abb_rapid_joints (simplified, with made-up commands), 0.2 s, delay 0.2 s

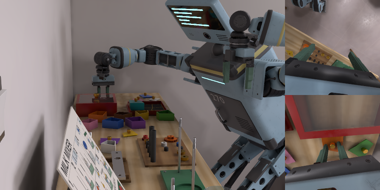R joints 141 76 -106 90 -86 90 -65, 499 -523 28, 0 -1 -100, 98 -20 0, 30. L joints 38 118 31 118 -49 102 -140, 345 365 258, 0 0 -100, 0 100 0, 110. Torso joints 274. Base. Camera 1279 1537 537, -43 -88 -22, -90 44 1
T_ROB_R: MoveAbsJ [141.5,75.6,-105.6,90.2,-86.3,90.4,-64.7], v10, fine, tool0;
T_ROB_R: g_MoveTo 29.7;
T_ROB_L: MoveAbsJ [37.6,118.0,31.2,117.9,-48.6,102.4,-140.0], v10, fine, tool0;
T_ROB_L: g_MoveTo 110.0;
Set_torso [274.1];
Set_base [0.0,0.0,0.0];

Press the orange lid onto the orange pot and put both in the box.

T_ROB_R: MoveAbsJ [141.1,75.7,-106.1,90.4,-86.4,89.3,-64.6], v20, fine, tool0;
T_ROB_L: MoveAbsJ [37.7,118.1,31.3,117.8,-48.5,102.6,-140.0], v10, fine, tool0;
Set_torso [273.1];
